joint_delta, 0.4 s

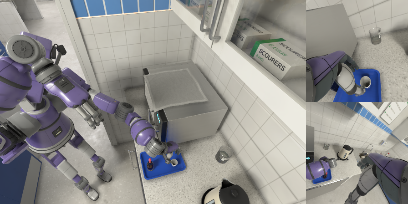R joints 160 12 -80 71 -81 106 -118, 420 18 1456, 0 0 -100, 100 0 0, 96, tips 15 -12 123, 21 106 124, 4 106 125, -13 107 122. L joints 86 18 -54 56 17 -97 104, 673 241 983, 20 -5 -98, -23 -97 0, 54, tips 15 -12 125, 21 -81 126, 4 -81 125, -12 -81 122. Torso joints 480. Camera 774 -155 1857, -35 59 -73, 86 51 0

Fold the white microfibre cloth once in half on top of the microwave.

L508526510565513467468489t500495500i500505500m500506500r500505500
